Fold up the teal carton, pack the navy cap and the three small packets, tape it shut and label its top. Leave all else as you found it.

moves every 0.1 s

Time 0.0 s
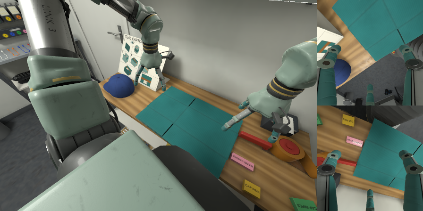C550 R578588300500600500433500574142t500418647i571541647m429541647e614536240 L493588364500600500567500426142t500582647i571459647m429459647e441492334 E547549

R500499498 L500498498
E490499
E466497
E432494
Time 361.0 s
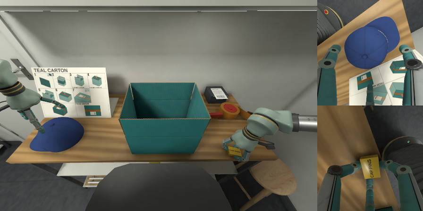C545 R592638306500600501420500440041t500471646i526515646m477512645e637543266 L369603333500600500400500501142t500582647i571459647m429459647e360540263 E500545

hold
hold
R501491499
R500481499e505500490
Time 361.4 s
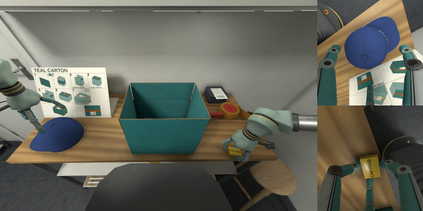C545 R592638306500600500420500440041t500471646i527515646m477512645e637543266 L369603333500600500400500501142t500582647i571459647m429459647e360540263 E500545

R500463499e507502483
R500448499t500508497i491490496m503499498e509503478
R501433499500498500500e508503478
R501424499500494500500e507497480
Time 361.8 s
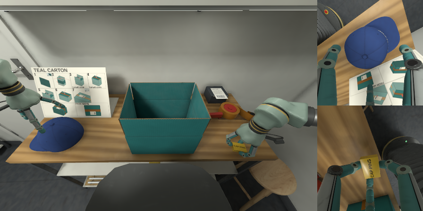C545 R592624306500600501420500440041t500471646i527515646m477513645e640543259 L369603333500600500400500501142t500582647i571459647m429459647e360540263 E500545

R501418498500488500500e502489487
R499417498499482500500
R495419500499477500500
R489424504499473500500
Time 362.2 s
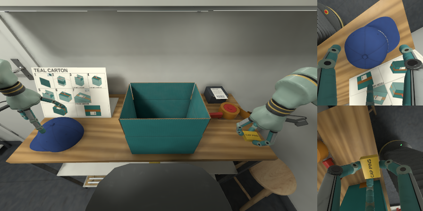C545 R591599307500600501431500428041t500471646i527515646m477513645e640539255 L369603333500600500400500501142t500582647i571459647m429459647e360540263 E500545

R477432510500472500500m502498500
R465441515500471500500
R451452522500471500500e466453543
R441461527500471500500
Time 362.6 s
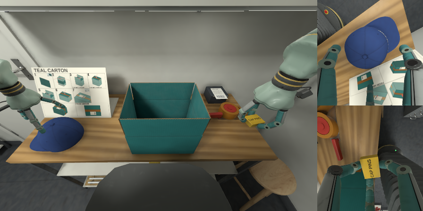C545 R584582310500600501452500412042t500471646i527515646m476512645e634526263 L369603333500600500400500501142t500582647i571459647m429459647e360540263 E500545

R434466530500471500500
R431469531500472500500
R429470531500472500500
R429473530500472501500
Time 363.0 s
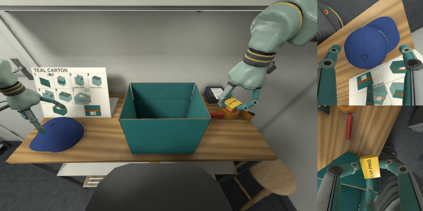C546 R562570321500600500485500401042t500471646i527515646m476512645e619513280 L369603333500600500400500501142t500582647i571459647m429459647e361540263 E500545

R429480527500471501500
R429490522500471501500
R428503516500471501500
R428515510500472501500
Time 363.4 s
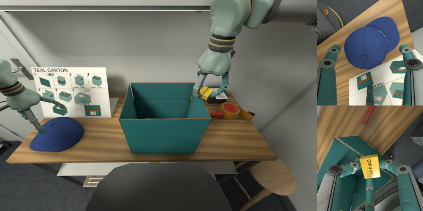C546 R540565330500600500517500401042t500471646i527515646m476512645e600508294 L369603333500600500400500501142t500582647i571459647m429459647e361540262 E500545

R427525504500473501500
R427532501501476501500
R427535499501481501500
R429538498501487501500
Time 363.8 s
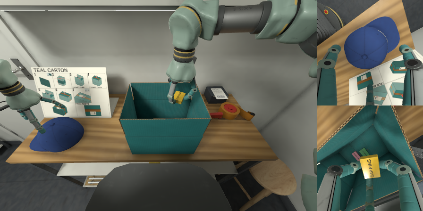C546 R516574331500600500543500410042t500471646i527515646m476512645e582511306 L369603333500600500400500501142t500582647i571459647m429459647e361540262 E500545

R436543497
R447549497
R464559496e464535520
R479569495
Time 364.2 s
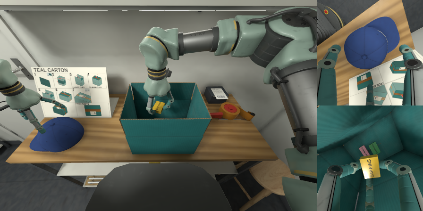C546 R498589331500600500548500412042t500471646i527515646m476512645e566520314 L369603333500600500400500501142t500582647i571459647m429459647e361540262 E500545

R491576494
R497578494
R500574495
R501567495
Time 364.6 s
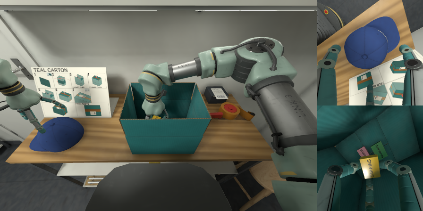C546 R496614330500600500548500412042t500471646i527515646m476512645e562534319 L369603333500600500400500501142t500582647i571459647m429459647e361540262 E500545

R501555496
R501543497
R501530498m501499499
R501519498
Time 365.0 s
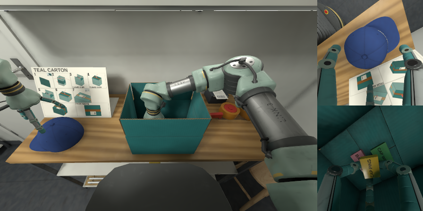C546 R496629330500600500548500412042t500471646i527515646m476512645e561545320 L369603333500600500400500501142t500582647i571459647m429459647e361540262 E500545

R501510499
R502504499
hold
hold
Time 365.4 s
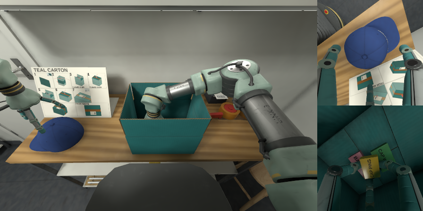C546 R496632329500600500548500412042t500471646i527515646m476512645e561547321 L369603333500600500400500501142t500582647i571459647m429459647e361540262 E500545

R501499499
hold
Rt500506498i493493497m501499500 L502500498
Rt500502499i498497499 L507510497
R501497499t500499500i501500500m499500500 L512522495e499512502
R501490499t500498500i502501500m498501500 L513533494e499516503
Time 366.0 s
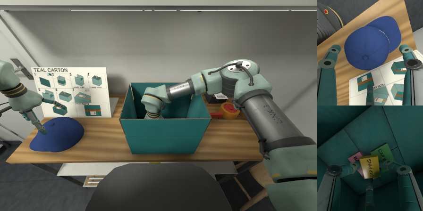C546 R496632330500600500548500412043t500469646i527515646m476512645e561547321 L371606332500600500400500501142t500582647i571459647m429459647e361541262 E500545

R501480499t500497500i503501500m497502500 L511539494
R501461499t500496500i504502500m496503500 L507542496
R501443499t500496500m495504501 L504541497
R502430498499502500500i502502500 L502539498
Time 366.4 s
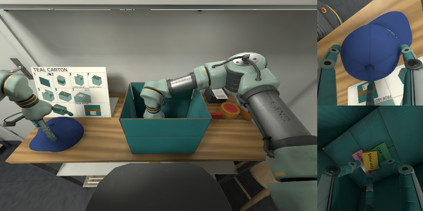C546 R496622330499600500548501412053t500465646i531517646m472515645e562540320 L373619331500600500400500501142t500582647i571459647m429459647e360546263 E500545

R504426496499505500500t500497500i502502500m496503501 L502536499
R507429495498511501500 L501528499
R511434493498517502500t500497500i502501500m497503500 L501520499t500495500i496502500m504502500
R515442492497524503500 L501511499t500494500i495503500m505503500
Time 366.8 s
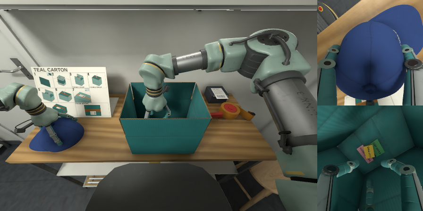C546 R497600329499600499539500408060t500462646i533519646m468518646e566526316 L373629331500600500400500501142t500582647i570459647m430459647e361549265 E500545

R519449490496530503500t500498500i502501500m497502500 Lt500491500i493504500m507504500
R521454489496534503500 Lt500488500i491506500m510506500
R523457488495536503500t500498500i502502500m498501500 Lt500489501i490506500m510506500
R524460489494536504500 Lt500491500i491505499m509506499
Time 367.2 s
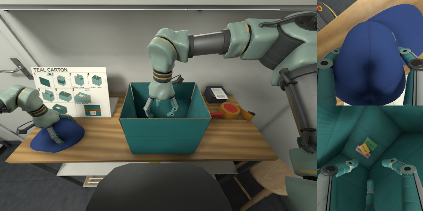C546 R503585326494600496506497400064t500460646i535520646m465520646e575519312 L373630331500600500400500501122t500570647i560466647m441466647e361550265 E500545

R525462489493536504500t500497500i502501500m498501500 Lt500494500i491505500m509506500
R527466491492536504500 Lt500494500i490506500m510506500
R529469492491536504500i502501500m498501500 Lt500493500i489506500m511506500
R531472492489536505500 Lt500491500i490506500m510505500
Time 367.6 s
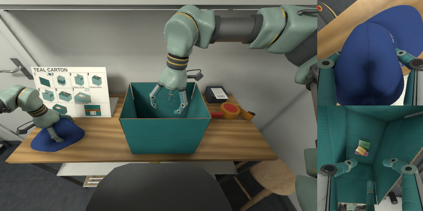C546 R510574323487599492468488406069t500457646i537521646m464521646e586517307 L373630331500600500400500501101t500563646i549472647m452472647e361550265 E500545

R532475493488535506500t500498500i502501500m498501500 Lt500490500i496503500m504502500
R534478494487535506500 Lt500490500i496503500m504502500
R536480495486534507500i502501500m498501500 Lt500490500
R537482495486534507500 Lt500500501i496503500m504503500
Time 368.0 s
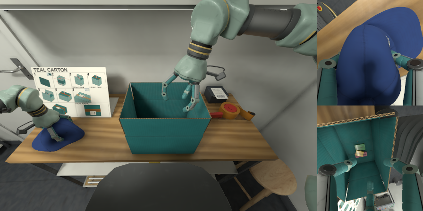C546 R519568321478597487440476424072t500456646i538522646m462522646e599518301 L373630331500600500400500501088t500554646i544475647m457474647e361550265 E500545

R537484495485534507500t500498500m498501500 Lt500496500i489506499m511507499
R537485496485533507500 Lt500490499i483510497m517510497
R537486496484533507500i502501500 Lt500487499i484509497m516510497
R536488497484533508500 Lt500488499i488507498m511507498
